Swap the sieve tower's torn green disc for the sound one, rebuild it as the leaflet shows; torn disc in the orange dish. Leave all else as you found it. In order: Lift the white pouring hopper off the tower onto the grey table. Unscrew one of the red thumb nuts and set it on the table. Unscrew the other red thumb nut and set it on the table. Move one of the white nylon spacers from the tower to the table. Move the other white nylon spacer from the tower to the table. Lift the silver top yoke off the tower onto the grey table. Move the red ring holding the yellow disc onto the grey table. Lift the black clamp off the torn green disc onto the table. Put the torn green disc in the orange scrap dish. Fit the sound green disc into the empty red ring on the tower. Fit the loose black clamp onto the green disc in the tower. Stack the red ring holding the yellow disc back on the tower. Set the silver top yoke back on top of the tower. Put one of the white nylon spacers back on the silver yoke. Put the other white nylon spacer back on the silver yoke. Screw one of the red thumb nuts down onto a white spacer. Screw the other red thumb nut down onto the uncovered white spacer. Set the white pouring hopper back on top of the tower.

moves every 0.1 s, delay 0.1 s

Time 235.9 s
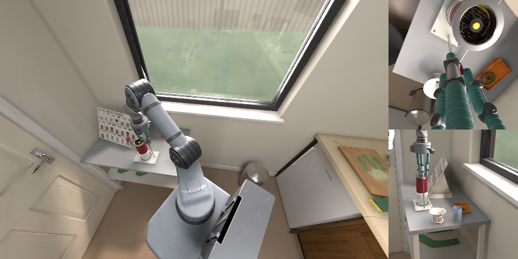C549 R415688389500600500415500553029e446573358

R501500500500556500500
R501500500499555499490
R501500500499555500500
R501500500500555500500
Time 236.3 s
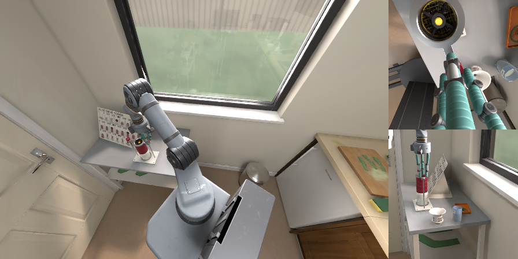C549 R415688389500600500493500600028e444572358

R501500500500555500500
R501500500500556500500
R501500500499556500500
R501500500499555500500
